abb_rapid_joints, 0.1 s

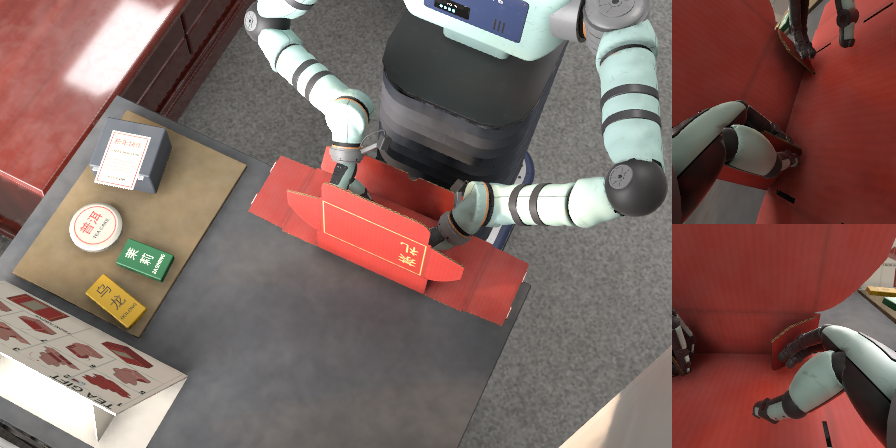R joints 25 36 -49 122 19 -74 126, 438 -51 834, 23 63 -74, 94 -35 0, 52, tips 13 7 105, 18 70 105, 4 72 105. L joints 91 48 -118 113 14 -44 112, 464 77 816, 18 -4 -98, -73 67 -16, 0, tips 11 -35 104, 18 -43 106, 3 -44 105. Torso joints 245. Base. Camera 1112 246 2420, -37 -19 -91, -45 89 0
T_ROB_R: MoveAbsJ [24.7,35.5,-48.6,121.7,19.5,-74.5,126.2], vmax, fine, tool0;
T_ROB_R: g_MoveTo 51.9;
T_ROB_R: Set_thumb [12.7,6.5,104.9];
T_ROB_R: Set_index [17.7,70.2,105.3];
T_ROB_R: Set_middle [3.9,71.7,105.2];
T_ROB_L: MoveAbsJ [91.4,47.8,-117.8,113.3,13.7,-44.2,112.5], vmax, fine, tool0;
T_ROB_L: g_MoveTo 0.0;
T_ROB_L: Set_thumb [11.4,-34.7,103.7];
T_ROB_L: Set_index [17.7,-42.9,105.6];
T_ROB_L: Set_middle [3.2,-43.7,105.1];
Set_torso [245.0];
Set_base [0.0,0.0,0.0];

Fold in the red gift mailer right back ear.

T_ROB_R: MoveAbsJ [25.4,29.8,-47.9,118.7,17.6,-80.3,129.0], vmax, fine, tool0;
T_ROB_R: g_MoveTo 52.5;
T_ROB_R: Set_thumb [12.7,6.6,105.0];
T_ROB_R: Set_index [18.5,72.1,105.3];
T_ROB_R: Set_middle [3.9,71.8,105.2];
T_ROB_L: MoveAbsJ [90.2,47.3,-117.6,112.0,12.5,-43.2,112.5], vmax, fine, tool0;
T_ROB_L: Set_thumb [19.5,-72.5,77.7];
T_ROB_L: Set_index [14.6,-14.9,87.7];
T_ROB_L: Set_middle [4.3,-28.8,96.3];
